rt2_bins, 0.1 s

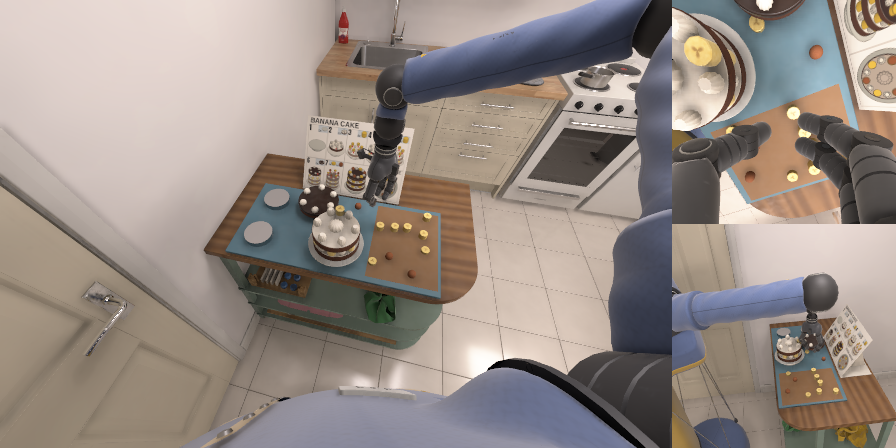R 723 -236 1009, 0 0 -100, 69 -73 0, 27, tips 0 -26 176, 15 24 178, -15 24 178. Base. Head -8 51. Camera 133 -18 1635, 62 -8 -78, -14 -99 0

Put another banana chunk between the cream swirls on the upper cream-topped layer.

0 129 110 122 128 128 116 209 128 128 128 128 128 128 128 128 128 128 128 128 128 128
